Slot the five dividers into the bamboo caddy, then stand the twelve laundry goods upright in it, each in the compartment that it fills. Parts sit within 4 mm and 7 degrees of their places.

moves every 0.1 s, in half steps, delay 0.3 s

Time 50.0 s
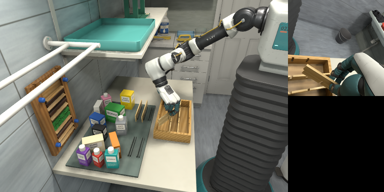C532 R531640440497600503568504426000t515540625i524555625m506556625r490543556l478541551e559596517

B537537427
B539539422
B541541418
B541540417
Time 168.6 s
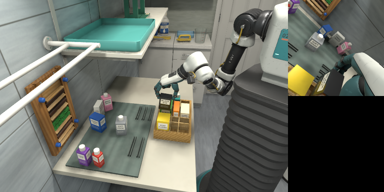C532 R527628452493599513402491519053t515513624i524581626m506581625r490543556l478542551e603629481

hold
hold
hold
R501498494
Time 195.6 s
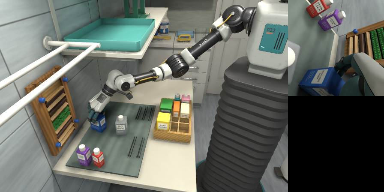C532 R440653447464591520451500413048t515515624i524578625m506578625r490540566l479539560e543602485

Rt500502500i500499500m500499500
Rt501509498i499496499m500497499r500500498l500500499
Rt501516497i499493499m500494498r500500497l500500497
Rt501518497i499492499m500493498
Rt501518497i499490498m500491498r500500497
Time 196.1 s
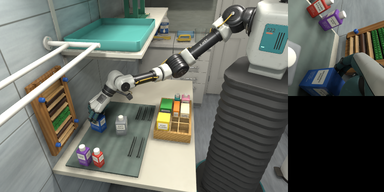C532 R440654447464591520451500413042t515517625i524574626m506574625r490540566l479539560e543602484

Rr500500497l501501498
R504492500l501501498
Rr500500497l501501498
Rl500500498
Rr500501497l500500498
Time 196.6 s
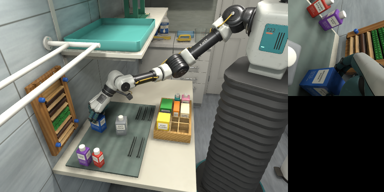C532 R440654447464591520451500413039t515519624i524573625m506573625r490540562l479540556e543602484

hold
R504492502r500501498l500501498
R504480502
R504464500
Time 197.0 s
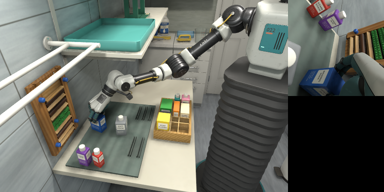C532 R440653447464591520451500413039t515519624i524573625m506573625r490541559l479541553e543602484

R506446490500498500500r500501499l500501499
R513438476500494500500
R527448445500486500500
R542468419500478498500
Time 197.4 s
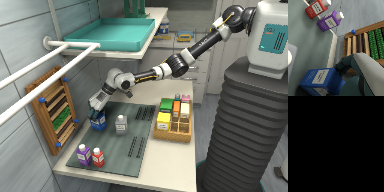C532 R440650447464591520451500413039t515519624i524573625m506573625r490541557l478541552e543602485

R561490396502470498500
R579500394502460498500
R604502407502452498500
R620496429502444498500
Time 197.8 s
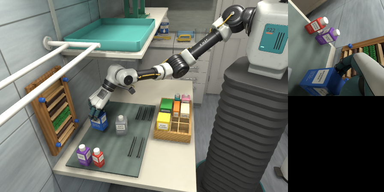C532 R445642436463591516460500408039t515519624i524573625m506573625r490542556l478542551e544602483

R635490451502440498500
R641486462502436498500
R645486472502436496500
R645486476502436496500
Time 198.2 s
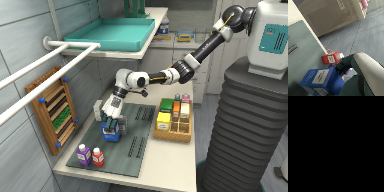C532 R465643418460592506492502400039t515519624i524573625m506573625r490542556l478542551e550608480

R644484482504438496500
R644484486504438498500
R646482492504438498500
R646482500506438498500
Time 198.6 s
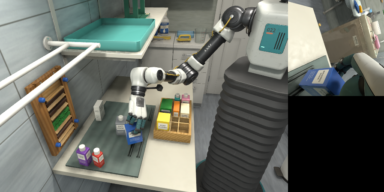C532 R492641412462592490533504406039t515519624i524573625m506573625r490542556l478542551e557615487

R644480512506440498500
R639482529508442500500
R626480559506440500500
R608482585506438502500
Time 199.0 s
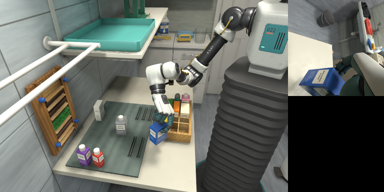C532 R519638411468593479567507426039t515519624i524573625m506573625r490542556l478542551e564619490

R583490600504442500500
R562502596504448500500
R538518569502464498500
R523528539502478498500
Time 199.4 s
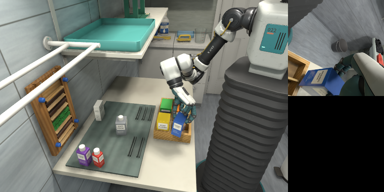C532 R542634422476593471590510458039t515519624i524573625m506573625r490542556l478542551e568621500

R510522514
hold
hold
R502498498
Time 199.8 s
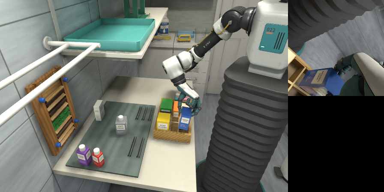C532 R549638434483593468597510479039t515519624i524573625m506573625r490542556l478542551e564612519

hold
hold
R500500494504500502500
R502502492506500502500
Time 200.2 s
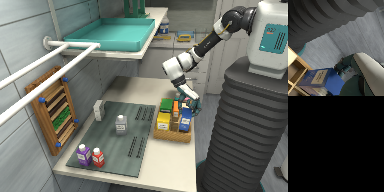C532 R549639434484593468597510479039t515519624i524573625m506573625r490542556l478542551e564612520

R502506492
R502508496
R502510498
R502508498
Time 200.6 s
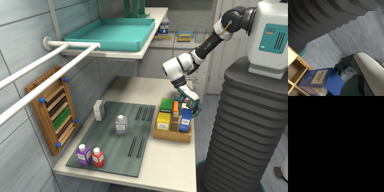C532 R549640434483594470597511480039t515519624i524573625m506573625r490542556l478542551e566615516

R504504496
R504502494
R506500492500500498500
R504502492498500498500
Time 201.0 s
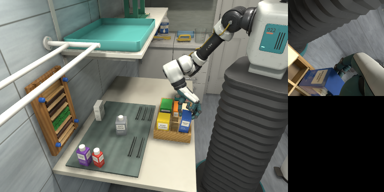C532 R549642434483594470597511480039t515519624i524573625m506573625r490542556l478542551e569617515

R500504498494500494500
R496508504492500492500
R496504506494500492500
R498500502496500496500
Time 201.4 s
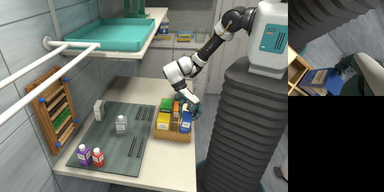C532 R550643432484594470597510479039t515519624i524573625m506573625r490542556l478542551e570618513

hold
hold
hold
R502498498
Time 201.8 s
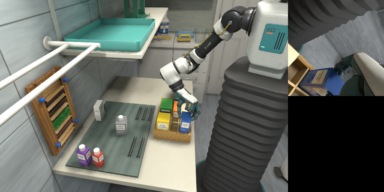C532 R549644433488593466598505479039t515519624i524573625m506573625r490542556l478542551e567614518

hold
R500500498t500518496i500492498m499491497r499501499
R500500496
hold
hold
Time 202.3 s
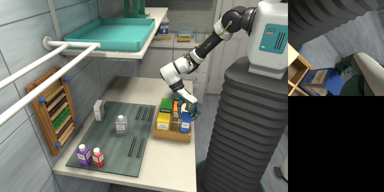C532 R549644433488593466598505479039t515519624i524573625m506573625r490542556l478542551e567614518

hold
R498508504496500496500
R494520508492500492500
R494532510
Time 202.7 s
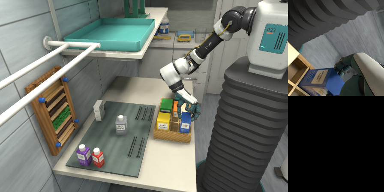C532 R549644433488593466598505479039t515519624i524573625m506573625r489543556l478542551e567615518

R498534504496500496500
R502530500
R502522498t501513497i500494499m500493498
R502514498t500504500i500498500m500498500
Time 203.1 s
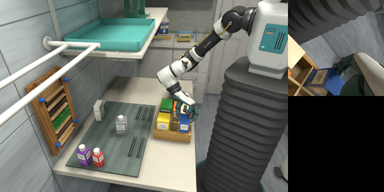C532 R548649435491592463598501479039t515519624i524573625m506573625r489543556l478542551e566612522

R502508500t500499500i500501500m500501500
Rt500497500i500503500m500503500
Rt500496500i500505500m500505500
Rt500495500i500507500m500506500r500498504l501498503
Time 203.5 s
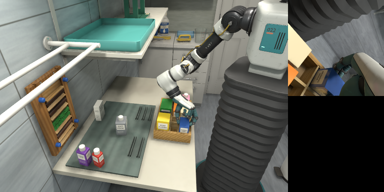C532 R548653434492592462598500479041t515518624i524573625m506573625r489543556l478542551e569615520

Rt500497500i499504500r500499504l501497504
Rm500502500r500498507l500499503
Rt501500500l501498503
Rr500500504l501498503
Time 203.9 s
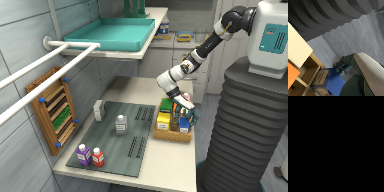C532 R548654435492592462598500479051t514513625i524579625m506579625r490542558l478541553e569615520

R500496498r500500502
Rt500501500r500500502l500500502
Rr500500502
hold
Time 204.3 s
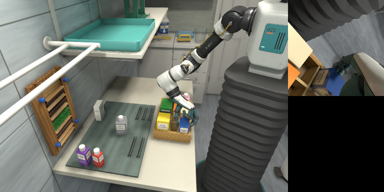C532 R548654435492592462598500479053t515513624i523580625m506580625r490540564l479538557e569615520

R502498498l501501501
hold
R502486498
R502468498l500500501
R498446498500502500500t500488500i500512500m500512500
R492434496500506500500t500487500i500513500m500513500
R472436493500514500500
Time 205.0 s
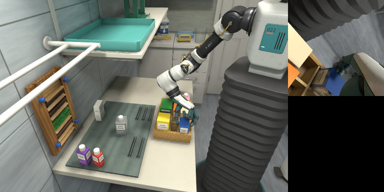C532 R548653435492592462598500479052t515513624i523580625m506580625r490541566l479539559e569614521

R444450489500526500500
R412468486500542500500
R384484487498554498500
R370494491494562500500
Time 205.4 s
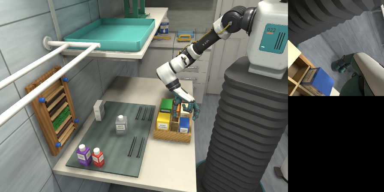C532 R546642434490592463597500475076t515502625i523592625m506592625r490541566l479539560e561607525

R360498496492566502500
R362498505490564504500
R364498515488562506500
R367498527488558508500
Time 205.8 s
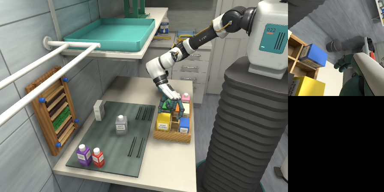C532 R525639433480592467584499446078t515500624i523593625m506593625r490541566l479539560e552597527

R367500539490556510500
R369500549492554510500
R373498555494552510500
R376498561496550506500
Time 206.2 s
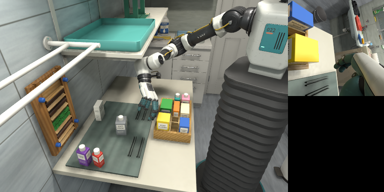C532 R498638435465589472555496417078t515500624i523593625m506593625r490541566l479539560e549592529

R380498567498546504500
R382498573502542498500
R384496579508536494500
R390498581510532490500
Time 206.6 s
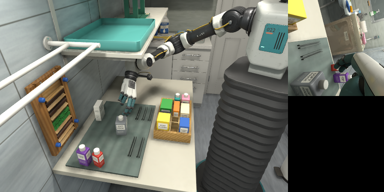C532 R472638446452586483524494403078t515500624i523593625m506593625r490541566l479539560e547589529

R402506579510530488500
R424516564508524488500
R451524543506516490500
R479524521
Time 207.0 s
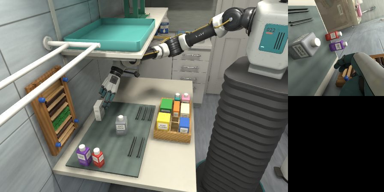C532 R449638462453588497499496400078t515500624i523593625m506593625r490541566l479539560e542590520

R496514508
hold
hold
hold
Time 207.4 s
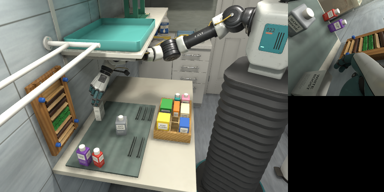C532 R438642471460591505486499401078t515500624i523593625m506593625r490541566l479539560e537589506

R504496498500502500500
hold
R504502498500500500500
R504514498
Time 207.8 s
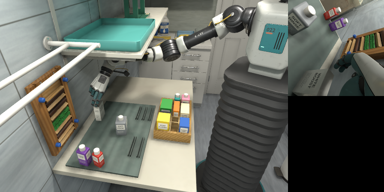C532 R437643472459591506487500401078t515500624i523593625m506593625r490541566l479539560e536589506

R506526498
R506530498
R504526498t500505500i500494500m500495500
R504518500
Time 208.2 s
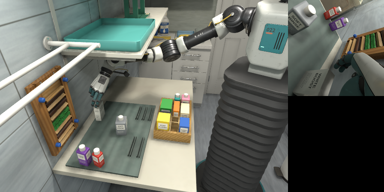C532 R437645472459591506486500401078t515500624i523593625m506593625r490541566l479539560e536589505

R504506500500500500500i500494500m500495500
R506500500t500504500i500494500m500495500
Rt500504500i500494500m500495500
Rt500504500i500494500m500495500
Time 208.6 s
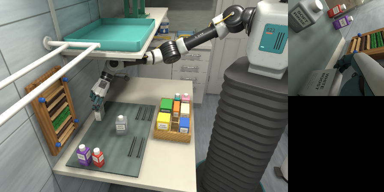C532 R437650471459591506486500401071t515504624i523589625m506590625r490541566l479539560e536590501

Rt500499500i500500501m500499500
Rt500507500i500497500m500498499l500500499
Rt501514500i500494500m500495499r500500497l501500497
Rt501520499i499491499m500492499
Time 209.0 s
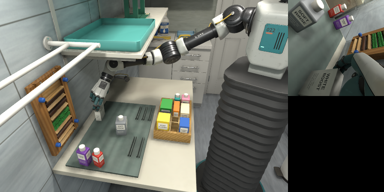C532 R437651471460591505486500401064t515505624i524584625m506585625r490541566l479539560e536590500

Rr500500497
R506494500t501519499i499490499m500491499r500500497l501500497
R508492502
R508492502r500500497
Rr500501497l500500498
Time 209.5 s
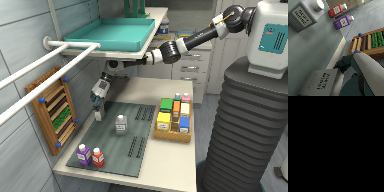C532 R437651471460591506486500401062t515507624i523584625m506584625r490540563l479539557e536590500

hold
hold
R506480500r500501498l500501498
R506466500
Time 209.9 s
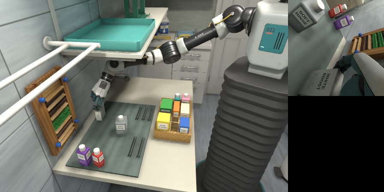C532 R438651472460591506486500401061t515507625i523583625m506584625r490541559l479539554e536590501

R512452500500502500500
R524448499500504500500r500501498l500501499
R546458493502510502500
R566470488502514502500
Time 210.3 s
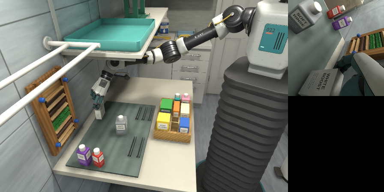C532 R438648471460591506486500401061t515507625i523583625m506584625r490542557l478540552e536590503

R584486482500518502500
R595494478500520502500
R607502473500522500500
R619506469500522500500
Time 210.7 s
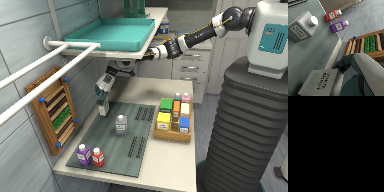C532 R446641470459591510479501402061t515507625i523583625m506584625r490542556l478541551e542591518

R625506465500524500500
R627498457502520502500
R623484447502516502500
R610464435504506504500
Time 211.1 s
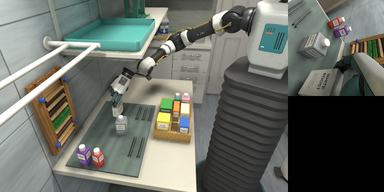C532 R467642466460590516466502406061t515507625i523583625m506584625r490542556l478541551e549587534

R598446424506498504500
R582428414506486504500
R566418412506480504500
R550416415506476504500
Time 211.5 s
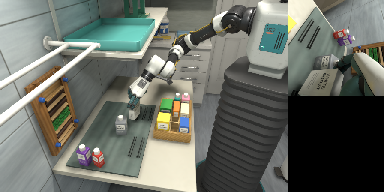C532 R490639456460589521458502409061t515507625i523583625m506584625r490542556l478541551e558593537

R536420423506476504500
R524434439504478502500
R515452458504484502500
R507474478
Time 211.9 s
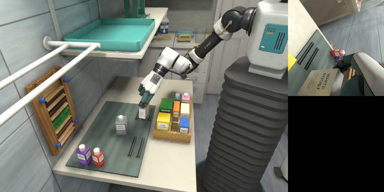C532 R501624440454587519470505405061t515507625i523583625m506584625r490542556l478541551e565614517

R504488490500496500500
hold
hold
hold
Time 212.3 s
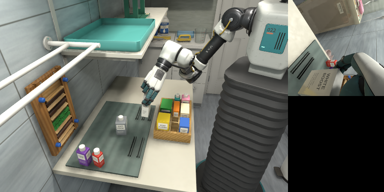C532 R504616432452586516479507403061t515507625i523583625m506584625r490542556l478541551e565619500

hold
hold
R502500498
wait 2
R502496498
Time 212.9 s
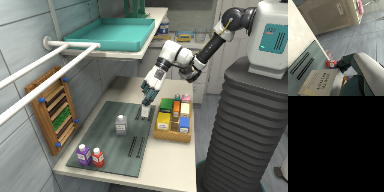C532 R504616432452586516479506402061t515507625i523583625m506584625r490542556l478541551e565619500

hold
hold
B499502498
B497510492
B493522483
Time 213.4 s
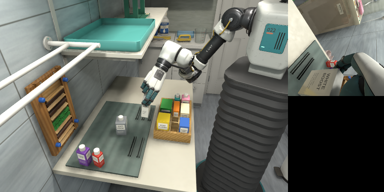C532 R503616432452586516479506402061t515507625i523583625m506584625r490542556l478541551e565619500

B489535473
B486543467
B485546465
B486543467
